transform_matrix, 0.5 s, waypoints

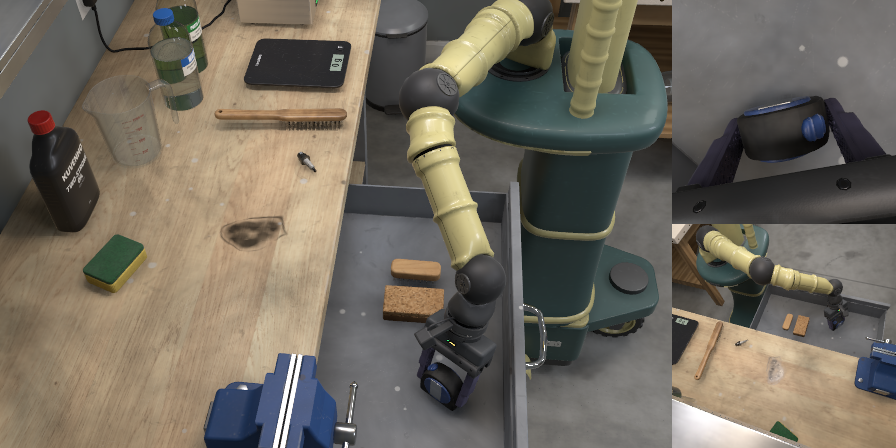R 176 678 759, 20 28 -94, 81 -58 0, 72. Camera 204 1360 1895, 13 -67 -74, -99 -13 -5
matrix: 0.549 0.812 0.197 0.176 0.762 -0.583 0.281 0.678 0.344 -0.004 -0.939 0.759; gripper: 0.072

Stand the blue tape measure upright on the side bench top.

matrix: 0.549 0.812 0.197 0.179 0.761 -0.583 0.283 0.670 0.344 -0.006 -0.939 0.810; gripper: 0.062
